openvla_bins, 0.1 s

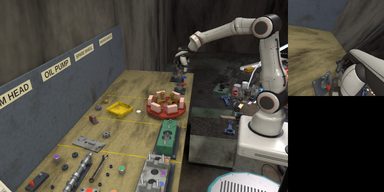R 258 -165 1580, -1 90 44, -37 -41 83, 12, tips 24 43 155, 25 90 156, 9 64 89, -14 61 79, -31 59 72. Camera 737, -4 -89 -46

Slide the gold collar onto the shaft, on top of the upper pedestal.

128 128 128 128 128 128 28 128 127 128 128 128 128 128 128 128 128 128 128 128 128 128
